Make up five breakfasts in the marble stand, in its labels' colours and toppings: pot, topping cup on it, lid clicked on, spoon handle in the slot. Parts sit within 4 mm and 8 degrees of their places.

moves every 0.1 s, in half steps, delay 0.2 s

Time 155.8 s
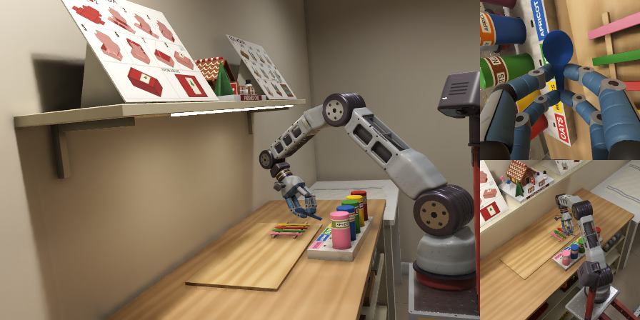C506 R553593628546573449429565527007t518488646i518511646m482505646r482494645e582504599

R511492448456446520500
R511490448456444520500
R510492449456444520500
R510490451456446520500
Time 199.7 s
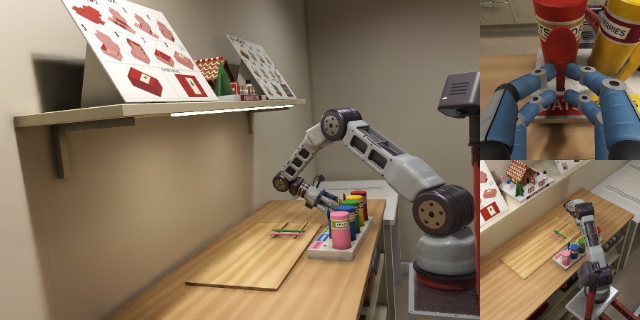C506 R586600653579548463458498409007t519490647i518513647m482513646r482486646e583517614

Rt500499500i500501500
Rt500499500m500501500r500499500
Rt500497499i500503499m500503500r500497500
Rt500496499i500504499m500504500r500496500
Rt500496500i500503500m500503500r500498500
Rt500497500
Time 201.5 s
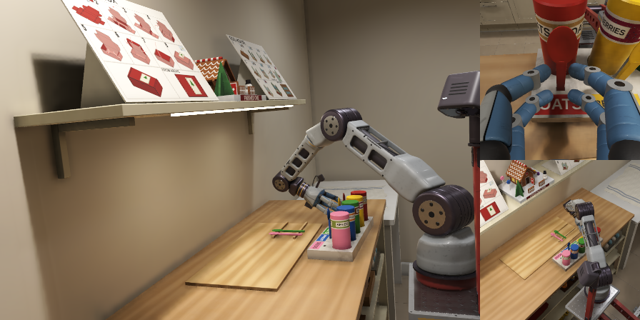C506 R586600653579549463458498409020t518482646i518518647m482518646r482483646e583517614

R476480510507498504500
R466468511518502505500
R461464508526512504500
R461470497536526502500
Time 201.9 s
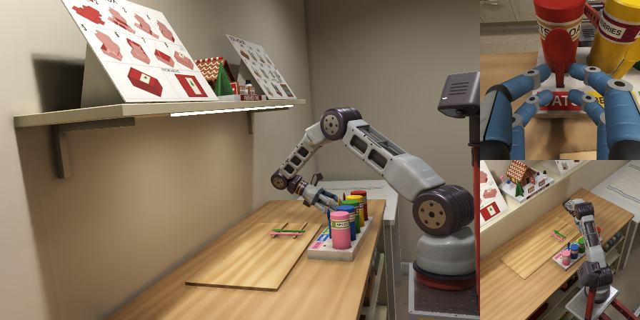C506 R582598654578551465459501409020t518482646i518518647m482518646r482483646e582515612

R461484489543540495500
R463492482545550490500
R464500479545554488500
R466504479542556487500
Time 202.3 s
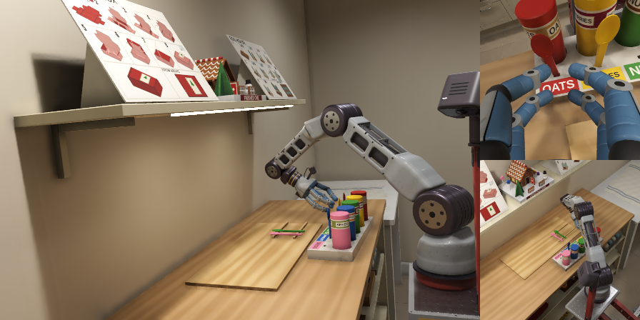C506 R574593653571561465441525423020t518482646i518518647m482518646r482483646e582513609

R466504479541556485500
R464504479541556483500
R464504478541558483500
R464504478541558483500
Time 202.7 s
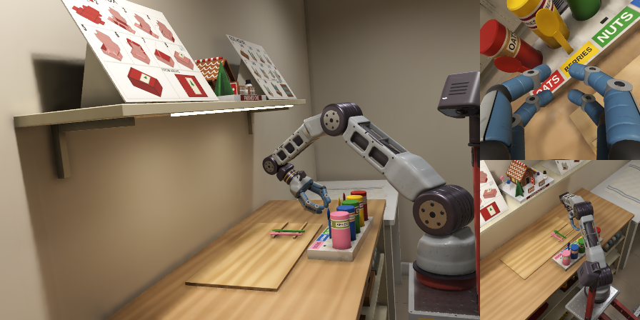C506 R566593648562566458421550464020t518482646i518518647m482518646r482483646e582512608

R463502476543558483500
R461504476542556481500
R461504474542556481500
R461506474542556481500
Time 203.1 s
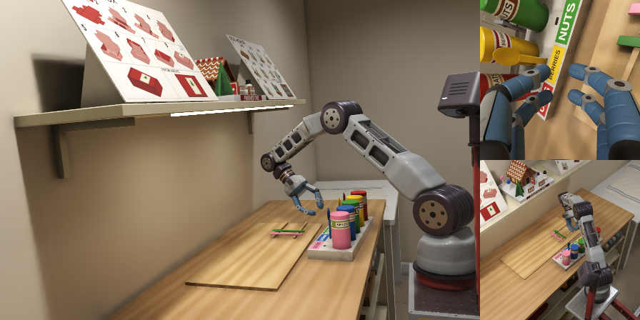C506 R557594643551574456426564521020t518482646i518518647m482518646r482483646e581510605

R461502474542556481500
R459504475542554481500
R459504475544554480500
R459504475544552478500
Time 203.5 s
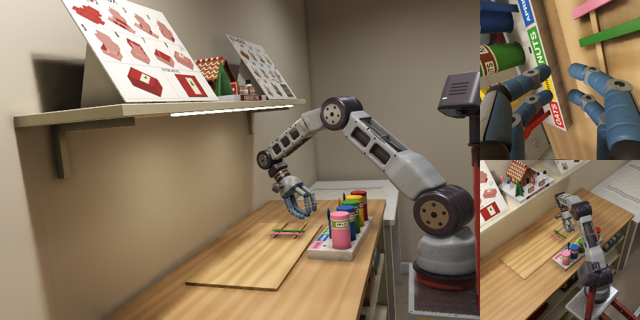C506 R548596637545580460453559566020t518482646i518518647m482518646r482483646e580506600

R461504474544550478500
R460504472544550478500
R460504472544550480500
R459508475544550480500
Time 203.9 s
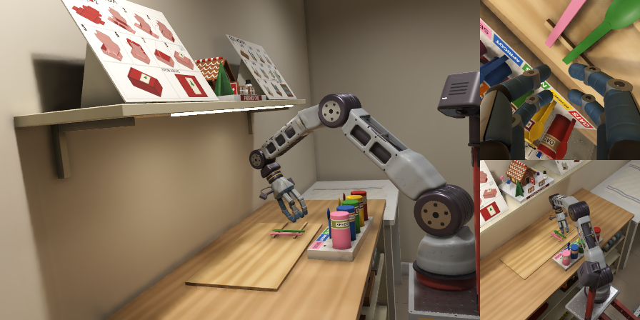C506 R540597632544585471490537592020t518482646i518518647m482518646r482483646e577504594

R459508475543548483500
R466510477536540487500
R474510485528528489500
R485508492515516493500
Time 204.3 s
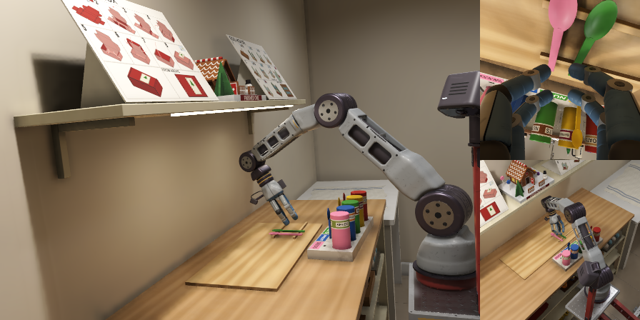C506 R532598627546586480522510597020t518482646i518518647m482518646r482483646e572505589

R495502497506506498500
hold
R500500500
R500504500
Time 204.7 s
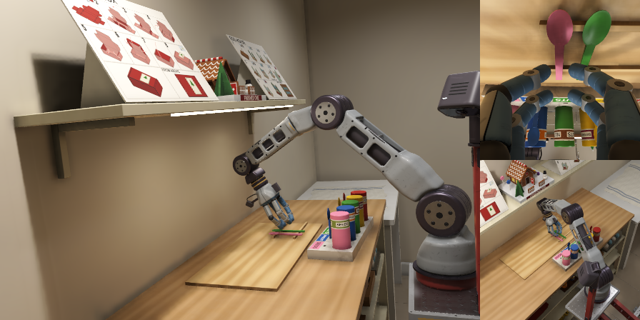C506 R530599626548586484532500595020t518482646i518518647m482518646r482483646e571505587

R499514498499504502500
R501524496499508504500
R501528496501506502500
R499526496
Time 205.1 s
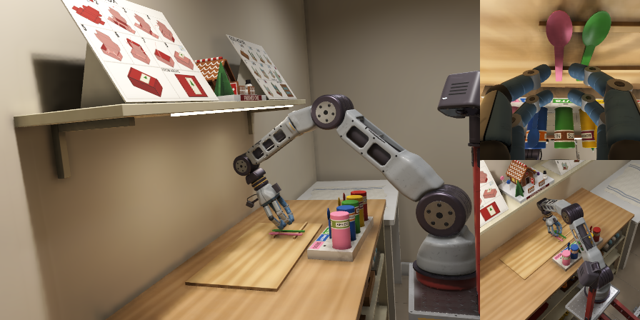C506 R530601626546587483534501594020t518482646i518518647m482518646r482483646e571506588

R498524499
R500518500
R501512502
hold
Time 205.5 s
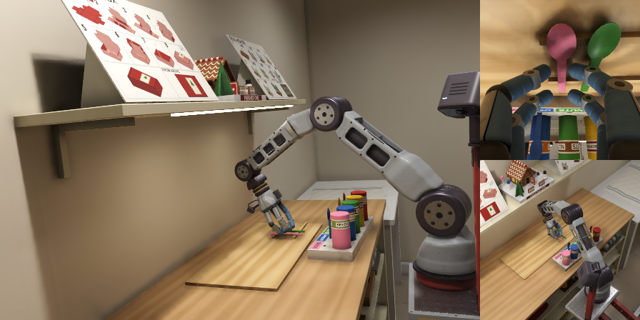C506 R530607625546587482536500593020t518482646i518518647m482518646r482483646e569507589

R500500500
hold
Rt500501500i500497499m500499500r500501500
Rt500504500i500494499m500495500r500505500
R500498500i500494500
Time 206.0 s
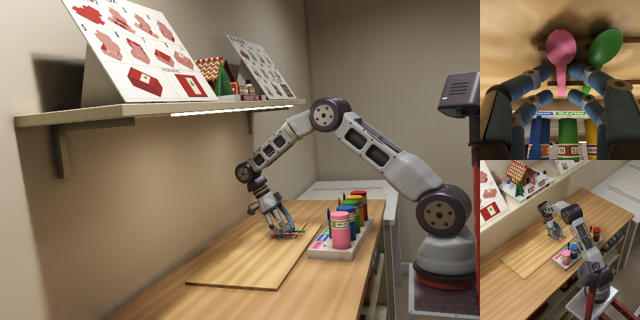C506 R530607625546587482536500593019t518482646i518518647m482517646r482483646e569507589

Rt500504500m500495500r500505500
R500496500t500504500i500496500m500495500r500505500
R503484495495494506500t500504500i500495500m500495500r500505500
R504468486488486510500t500499500i500499500m500495500r500505500
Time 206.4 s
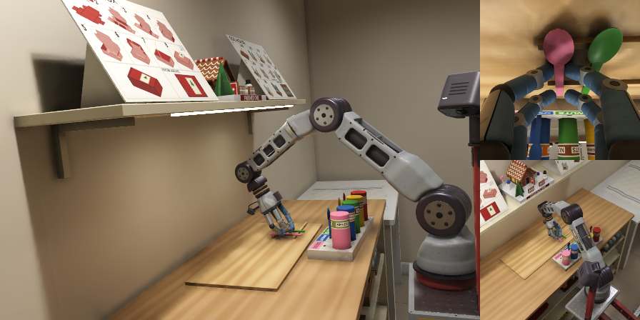C506 R530607625546587482536500593010t518487647i518513647m482512647r482488647e569507589

R509464474475472514500m500495500r500505500
R510470465463458517500m500495500r500505500
R514476462456452522500t500506498i500493497m500496498r500504498
R513484460455450522500t500510497i500487495m500491495r500509495
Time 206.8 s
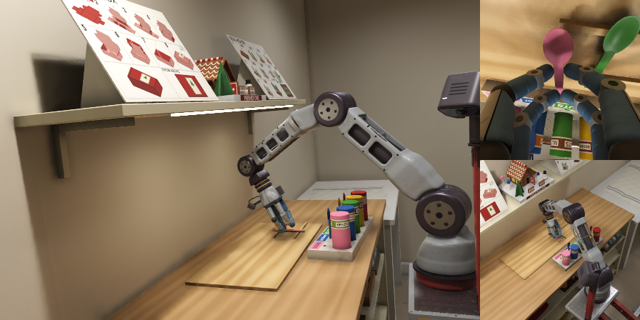C506 R531600620541588476516519597011t518485647i518512647m482507647r482493647e574502587

R513488460453450523500t500513495i500482492m500487492r500513492
R512488459452450521500t500511496
R513488460452452521500m500488494
R513490460453452523500
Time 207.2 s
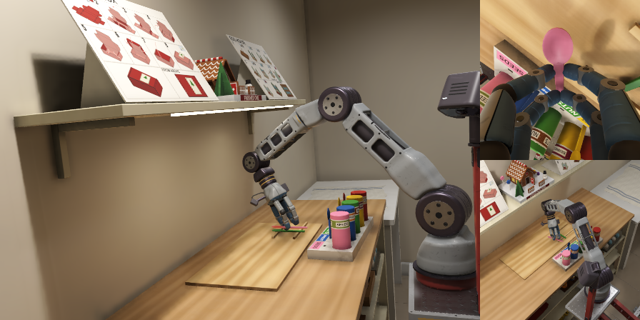C506 R534597610539583460472552580007t518488646i518511647m482506645r482495645e577500586

R513490460453452523500
R511490461455450522500
R511490461455450522500
R511488461455448522500
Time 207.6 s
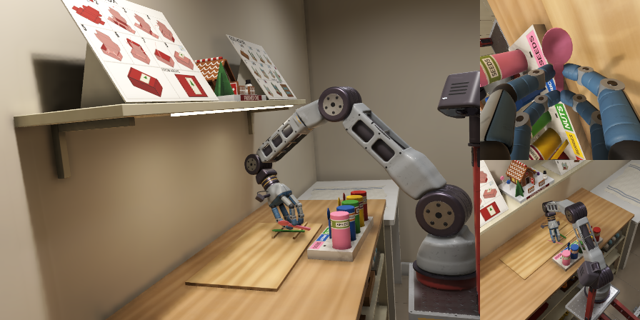C506 R537595603543575449443566549007t518488647i518511647m482506645r482495645e576500586

R511490461455448522500
R513490460455446522500
R516490462456446522500
R517490466459446523500
